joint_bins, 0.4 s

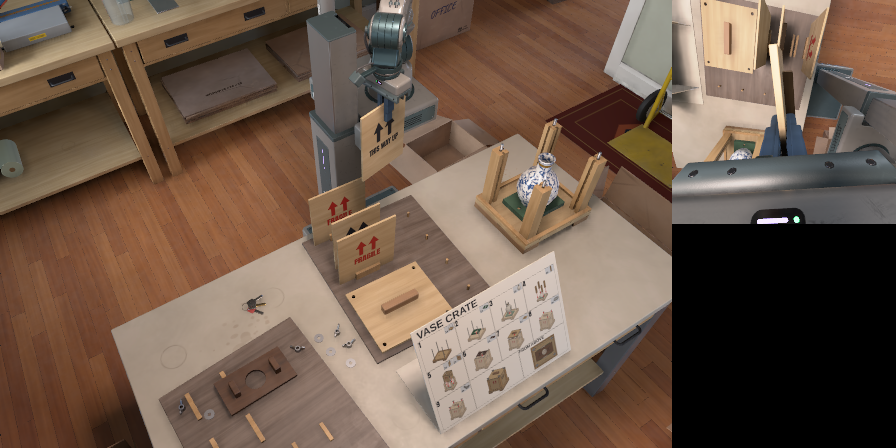R joints 92 15 -42 89 10 80 33, -211 -376 490, 0 0 -100, -22 98 0, 6. Torso joints 607. Base. Camera -814 -1258 1361, 29 57 -77, 86 -50 -5

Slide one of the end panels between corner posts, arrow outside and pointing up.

93 112 145 143 114 122 132 0 128 128 128 128
